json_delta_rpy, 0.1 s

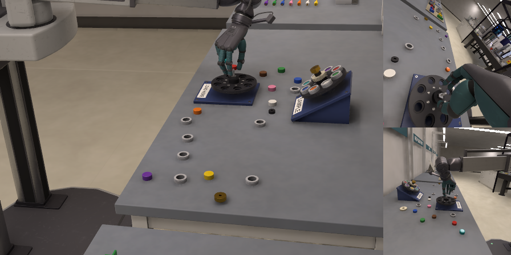R 708 -14 90, -1 0 -100, -52 -85 1, 38, tips 14 20 122, 24 74 123, 6 73 123, -8 29 69, -18 31 61. Base. Camera 1009 -1847 831, -21 87 -45, 98 20 -7

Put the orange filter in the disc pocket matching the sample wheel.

{"arm": {"position": {"x": -10.4, "y": -15.5, "z": 13.1}, "rotation": {"roll": 0.0, "pitch": 0.0, "yaw": 0.5}, "grip": 0.40, "index": {"index_x": 0.0, "index_y": -1.5, "index_z": 0.0}, "ring": {"ring_x": -1.0, "ring_y": 0.7, "ring_z": 1.9}, "little": {"little_x": 0.9, "little_y": 0.0, "little_z": 3.2}}}
